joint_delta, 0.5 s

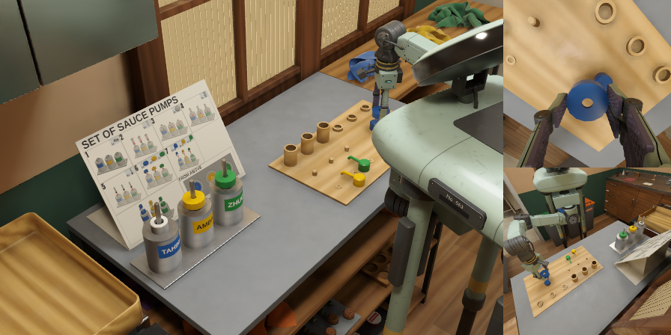R joints 81 104 -77 94 -75 102 -43, 660 -281 98, 0 -1 -100, 85 -52 1, 53. Torso joints 609. Base. Camera -474 836 1042, 69 -40 -60, -51 -86 -3

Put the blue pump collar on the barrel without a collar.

R462551570634602508392494 B500500500
